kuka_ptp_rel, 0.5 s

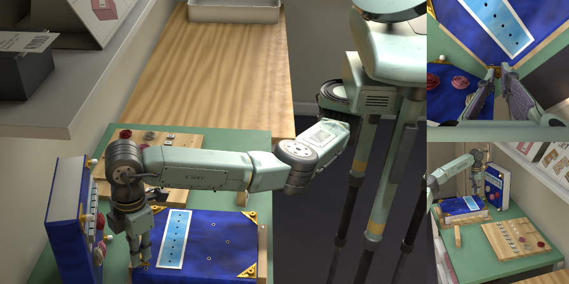R joints -69 103 81 50 86 105 152, 701 454 112, 0 0 -100, -71 70 0, 12. Torso joints 606. Base. Camera 473 1080 867, 8 -81 -58, -100 -10 -1

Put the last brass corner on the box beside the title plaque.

PTP_REL {A1 -0.37, A2 -0.56, A3 0.18, A4 0.86, A5 0.12, A6 -0.54, A7 -0.88}
GRIP(0.0)
